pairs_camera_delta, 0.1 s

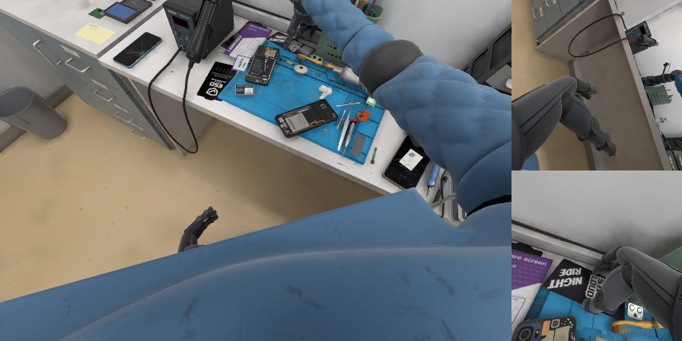R 130 -435 683, -24 34 91, 67 -62 41, 36, tips 17 9 123, 26 78 125, 6 44 70, -13 40 62. L -109 160 563, 87 -47 12, 42 61 -67, 96, tips 17 13 122, 29 -106 124, 6 -107 125, -18 -107 121. Head -15 66. Camera 1218, 0 -40 -91

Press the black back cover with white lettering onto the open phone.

R: position x=-2 y=+1 z=+0 rotation rx=-0.5 ry=+0.0 rz=-0.2 grip=-17 thumb thumb_x=+0 thumb_y=+6 thumb_z=+0 index index_x=+0 index_y=-4 index_z=-1 middle middle_x=+0 middle_y=+0 middle_z=-2 ring ring_x=+0 ring_y=+0 ring_z=-2 | L: position x=+0 y=+0 z=+0 | head pan=-0.1 tilt=+0.0
